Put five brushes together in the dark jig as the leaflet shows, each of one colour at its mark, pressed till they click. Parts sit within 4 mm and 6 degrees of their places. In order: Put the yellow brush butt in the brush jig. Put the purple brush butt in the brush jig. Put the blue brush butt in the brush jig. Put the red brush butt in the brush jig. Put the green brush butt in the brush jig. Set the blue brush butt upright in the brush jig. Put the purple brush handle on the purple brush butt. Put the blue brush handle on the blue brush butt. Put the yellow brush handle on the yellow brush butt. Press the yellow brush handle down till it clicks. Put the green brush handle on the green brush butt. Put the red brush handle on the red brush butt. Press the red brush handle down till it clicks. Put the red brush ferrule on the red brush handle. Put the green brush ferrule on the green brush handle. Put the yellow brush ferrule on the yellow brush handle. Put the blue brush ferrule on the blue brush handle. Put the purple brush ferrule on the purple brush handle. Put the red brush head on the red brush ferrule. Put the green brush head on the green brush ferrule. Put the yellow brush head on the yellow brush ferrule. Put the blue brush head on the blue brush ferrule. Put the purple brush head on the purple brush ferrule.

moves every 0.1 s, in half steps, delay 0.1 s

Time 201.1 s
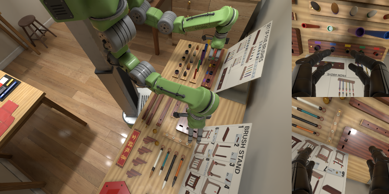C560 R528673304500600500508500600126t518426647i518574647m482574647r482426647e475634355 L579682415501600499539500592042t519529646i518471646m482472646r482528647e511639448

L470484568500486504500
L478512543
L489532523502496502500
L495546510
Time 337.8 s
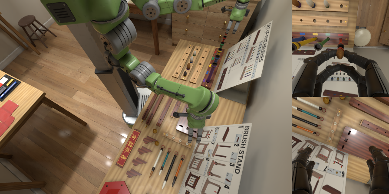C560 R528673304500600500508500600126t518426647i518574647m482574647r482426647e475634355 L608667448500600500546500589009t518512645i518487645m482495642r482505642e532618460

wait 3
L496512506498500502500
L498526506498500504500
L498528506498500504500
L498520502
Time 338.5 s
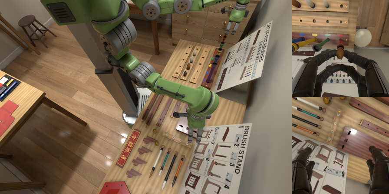C560 R528673304500600500508500600126t518426647i518574647m482574647r482426647e475634355 L608670448499600499546501589009t518512645i518487645m482495642r482505642e533618460

L498518502500500504500
L498516500502500506500
L498516500504500508500
L496518502504500508500
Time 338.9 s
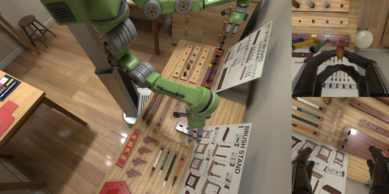C560 R528673304500600500508500600126t518426647i518574647m482574647r482426647e475634355 L608673449496600500546502589009t518512645i518486645m482495642r482505642e534618460

L496518502500500498500
L494516502493500488500
L492518504491500484500t501469480i499545468
L492520506491500484500
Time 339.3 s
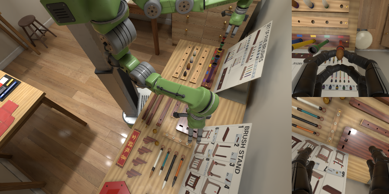C560 R528673304500600500508500600126t518426647i518574647m482574647r482426647e475634355 L608674448497600500546502589009t518511645i518486645m482495642r482505642e534619460

L494522504496500494500
L494530502502500506500
L496534500505500510500t500469481i499544469
L496534500502500508500
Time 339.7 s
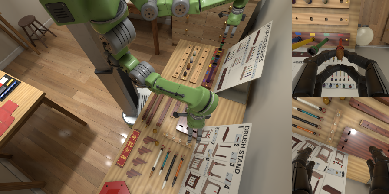C560 R528673304500600500508500600126t518426647i518574647m482574647r482426647e475634355 L607675449501600498546502589009t519511644i518486645m482495642r482505642e531623461

L496516502
L498500504
L500498504
hold
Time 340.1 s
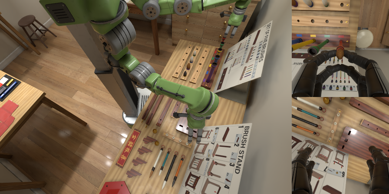C560 R528673304500600500508500600126t518426647i518574647m482574647r482426647e475635355 L607675448497600499546502589009t519512645i518486645m482495642r482505642e533620460

hold
hold
hold
hold
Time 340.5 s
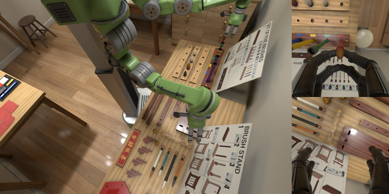C560 R528673304500600500508500600126t518426647i518574647m482574647r482426647e475634355 L608675449498600499546502589009t519512645i518487645m482495642r482505642e533620461

L498498502t500472484i500539475m500530479r500469479
Lt500488495i500519492m500514493r500486493
Lt500501500i500500501m500500501r500499500
Li500499500m500499500r500501500
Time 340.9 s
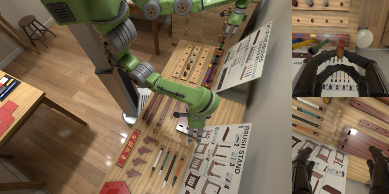C560 R528673304500600500508500600126t518426647i518574647m482574647r482426647e475634355 L608675449498600499546502589010t519512645i518486645m482495642r482505642e533620461

Lt500501499i500499499m500499499r500501499
Lt500501499i500499499m500499499r500501499
L498498502502500498500t500504500i500496500m500496500r500504500
L496492502504500496500t500512501i500488501m500485503r500515503
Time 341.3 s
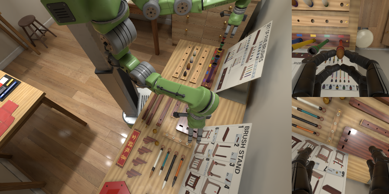C560 R528673304500600500508500600126t518426647i518574647m482574647r482426647e475634355 L608675449498600499546502589015t519515645i518484645m482493642r482507643e533620461

L496472500t500514501i500487501m500482503r500518503
L492450500500498498500t500510501i500491501m500484503r500516503
L484438503500498498500m500490502r500510502
L470442506500498500500
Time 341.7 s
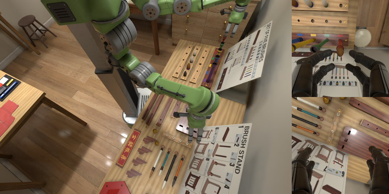C560 R528673304500600500508500600126t518426647i518574647m482574647r482426647e475634355 L607669448500600500546500589039t519528646i518473646m482477645r482523645e532619460

L456458504500496500500
L442476505500492502500m500498500
L426502508500488502500r500501500
L416524509500486502500m500499500
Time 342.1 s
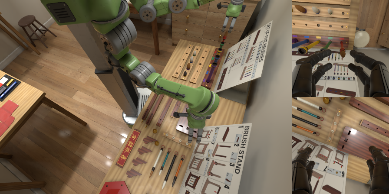C560 R528673304500600500508500600126t518426647i518574647m482574647r482426647e475634355 L601661449501600500544499590041t519529646i518472646m482473646r482527647e524617461

L414544509500486502500
L416558509500486502500
L420570508500486504500
L428576508500488504500
